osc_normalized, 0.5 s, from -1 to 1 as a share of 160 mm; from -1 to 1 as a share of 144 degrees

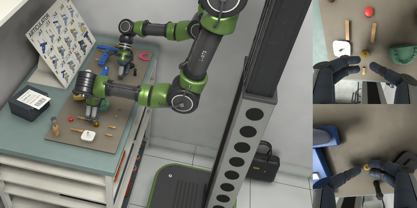R 461 -203 873, 0 0 -100, 0 -100 0, 14, tips 0 -16 129, 12 15 131, -12 15 131. L 477 142 928, 0 0 -100, 1 -100 0, 18, tips 0 18 130, 12 -17 130, -12 -17 130. Base. Camera 102 1089 1947, 10 -72 -68, -97 -21 8

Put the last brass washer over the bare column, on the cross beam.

[-0.006, -0.025, -0.006, 0.000, 0.000, 0.004, 0.57, 0.000, 0.000, 0.000, 0.000, 0.000, 0.000, 0.000, 0.000, 0.000, 0.000, 0.000, 0.000, 0.000, 0.000, 0.000, 0.72, 0.000, 0.000, 0.000, 0.000, 0.000, 0.000, 0.000, 0.000, 0.000, 0.000, 0.000, 0.000]
